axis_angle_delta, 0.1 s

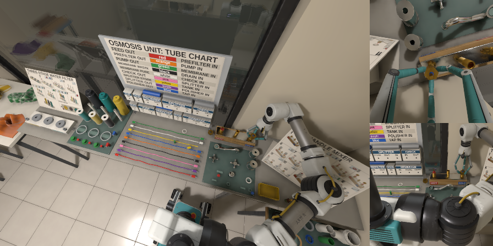R 659 -244 84, 2 0 -100, 64 77 2, 31, tips 0 -22 199, 19 11 199, -19 11 200. Base. Camera 102 16 970, 47 19 -86, 36 -93 -1

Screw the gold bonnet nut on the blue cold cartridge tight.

position: 0.0 0.0 0.1; rotation: 0.06 0.06 1.00 1.0; gripper: 3.0; thumb: 0.0 -0.1 0.0; index: 0.0 0.1 0.0; middle: -0.1 0.0 0.1
base: 0.0 0.0 0.0
